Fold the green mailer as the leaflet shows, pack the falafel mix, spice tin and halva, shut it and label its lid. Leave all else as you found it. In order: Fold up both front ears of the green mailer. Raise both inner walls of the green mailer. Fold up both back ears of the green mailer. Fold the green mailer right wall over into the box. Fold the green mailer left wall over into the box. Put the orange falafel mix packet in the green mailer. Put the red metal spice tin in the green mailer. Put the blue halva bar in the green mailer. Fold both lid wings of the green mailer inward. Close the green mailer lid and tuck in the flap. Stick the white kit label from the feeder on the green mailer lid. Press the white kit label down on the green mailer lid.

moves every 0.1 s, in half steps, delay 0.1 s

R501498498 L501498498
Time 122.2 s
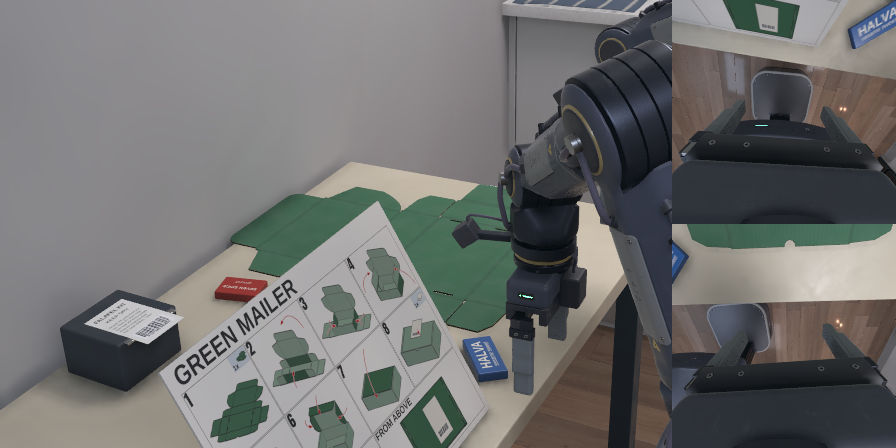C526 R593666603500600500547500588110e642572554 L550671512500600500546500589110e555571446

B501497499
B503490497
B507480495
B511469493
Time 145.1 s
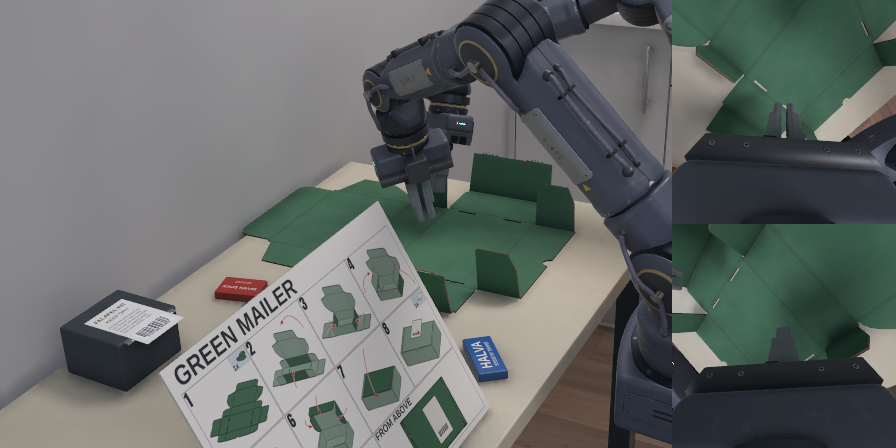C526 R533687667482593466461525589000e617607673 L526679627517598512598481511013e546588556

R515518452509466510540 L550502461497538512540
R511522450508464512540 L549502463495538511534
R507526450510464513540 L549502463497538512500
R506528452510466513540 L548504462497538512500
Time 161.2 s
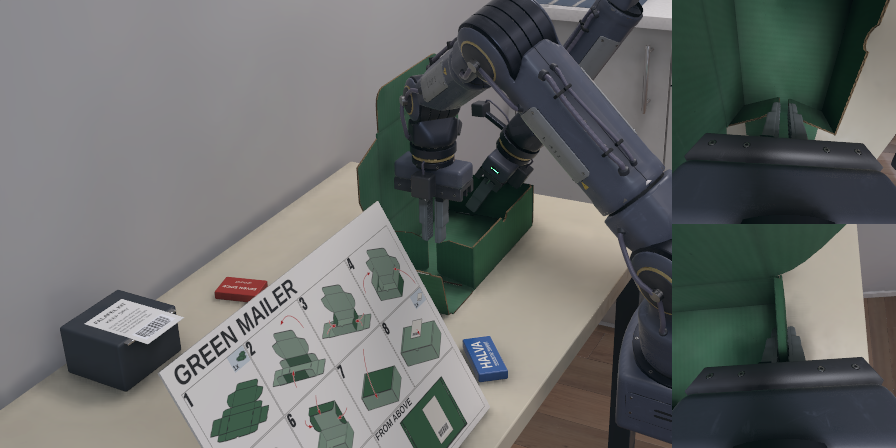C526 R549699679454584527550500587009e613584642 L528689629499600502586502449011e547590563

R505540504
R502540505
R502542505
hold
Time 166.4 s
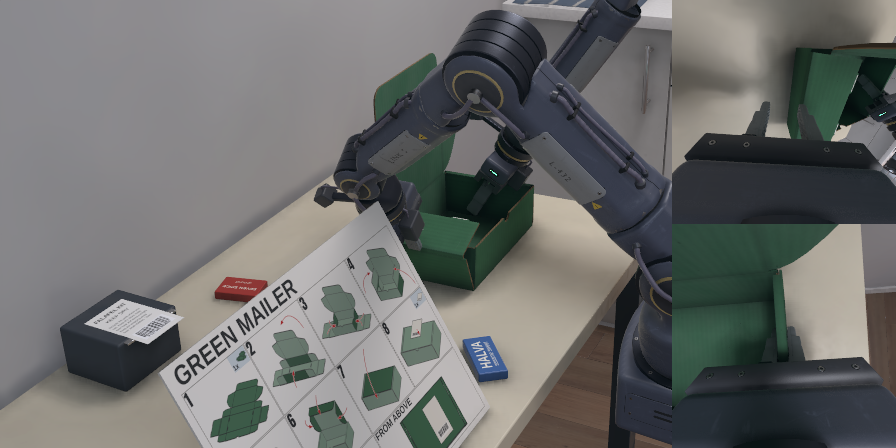C526 R549700679456586526550499587009e614585645 L519688613528582549541443572040e538591534

L523472541512500492500
L525478542494500504500
L525488542479500513500
L521500536470500517500
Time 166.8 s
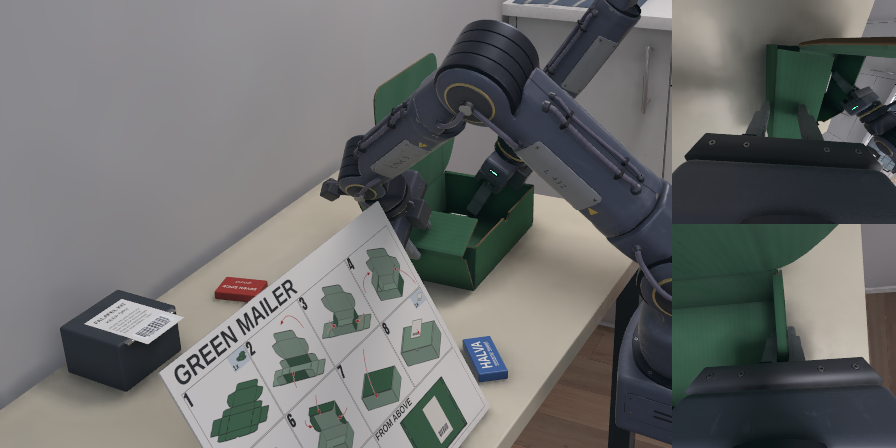C526 R549700679456586526550499587009e614585645 L523683621530580552540440569040e540589539

L515508526470500519500
L509516519472500525500
L502522514475498531500
L498528510481496533500
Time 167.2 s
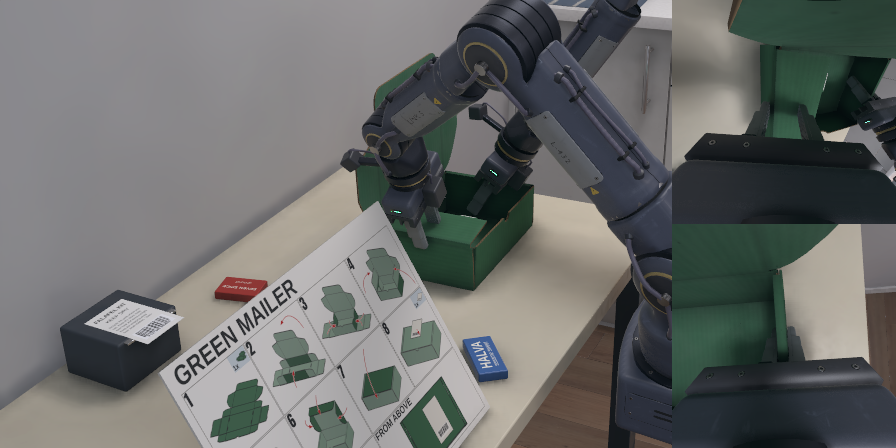C526 R549700679456586526550499587009e614585645 L526685626516593534548463580040e548585552

L495530506485496535500
L490528507486496536500
L490524507490496537500
L488520508496494538500
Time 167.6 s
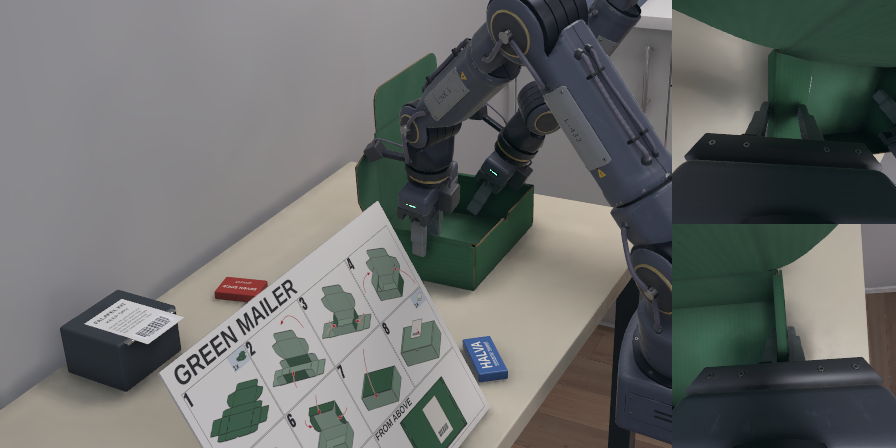C526 R549700679456586526550499587009e614585645 L525691628494597524551483584040e556583561

L488518508500494539500
L487514510503494537500
L487510510507496534500
L490506507505498522500
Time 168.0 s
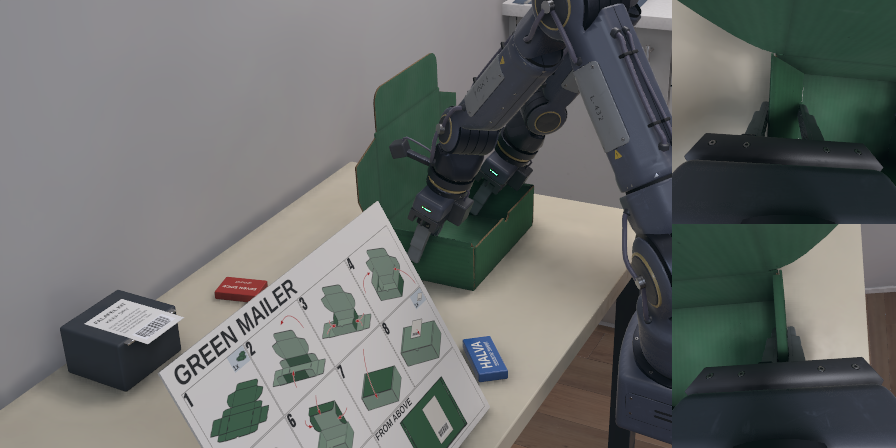C526 R549700679456586526550499587009e614585645 L522694629467592522551498586041e572582574

L497502503502498510500
L497502501
hold
L498504499500500500490
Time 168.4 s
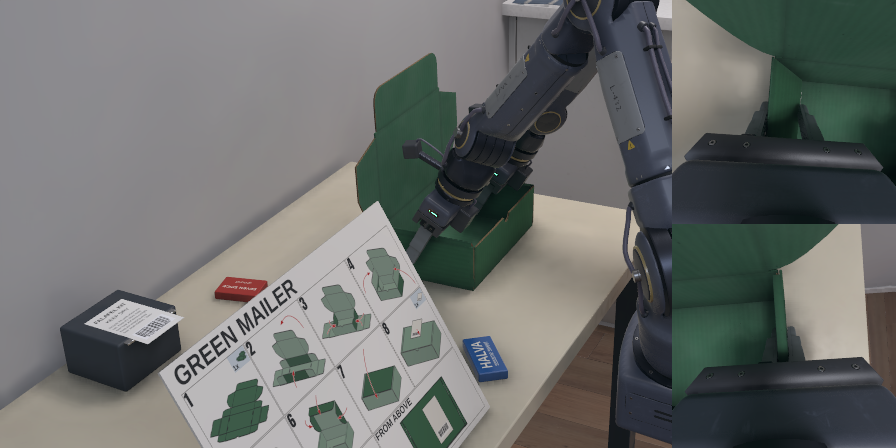C526 R549700679456586526550499587009e614585645 L521695630457587524550501587041e581583580

L490510489503500503490
L483516479505500509490
L488512482
L492506488499500502484
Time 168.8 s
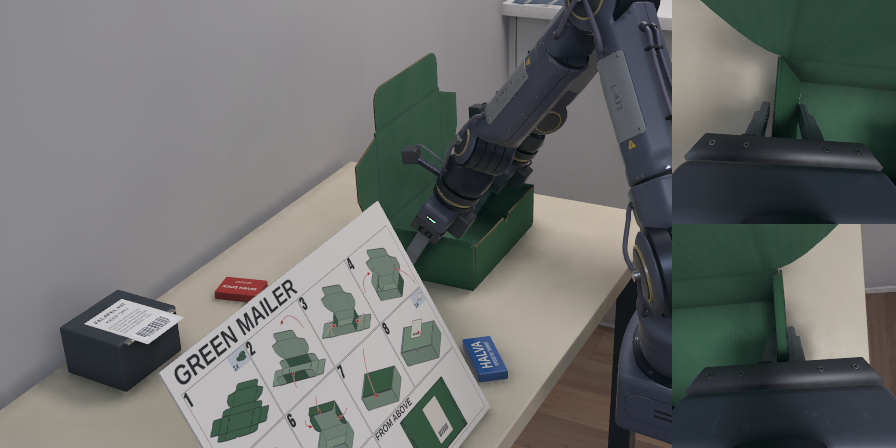C526 R549700679456586526550499587009e614585645 L520696629455585527550500587036e582584581

L493502490497498501477
hold
hold
hold
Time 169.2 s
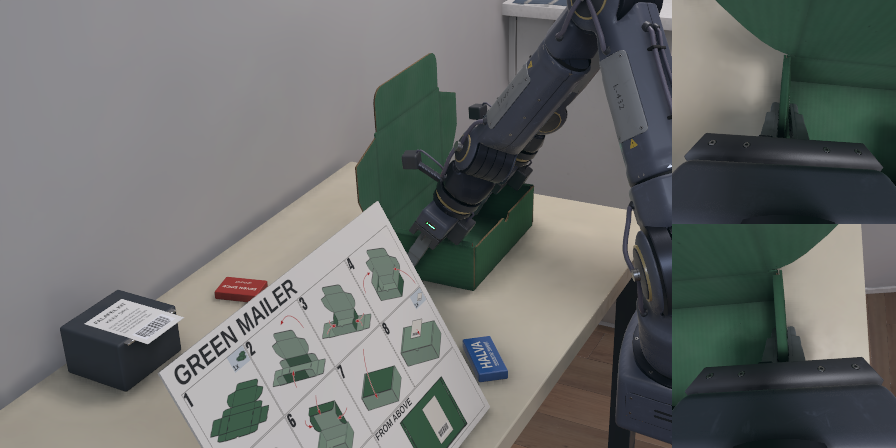C526 R549700679456586526550499587009e614585645 L519697627454585526550500587013e582585582

L499504497500500500495
L499512497500500500504
L499518497
L499526497
